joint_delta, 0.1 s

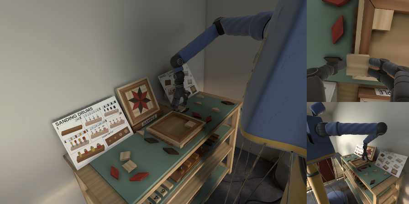R joints 89 54 -115 116 -67 -12 72, 616 -330 90, 0 -1 -100, 21 98 -1, 53, tips 0 -40 166, 15 36 164, -15 36 164. Torso joints 892. Camera 132 752 773, 49 -74 -46, -86 -51 -10

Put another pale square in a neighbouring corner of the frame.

R490441508481504505552485t500506498i500496499m500497499 T499
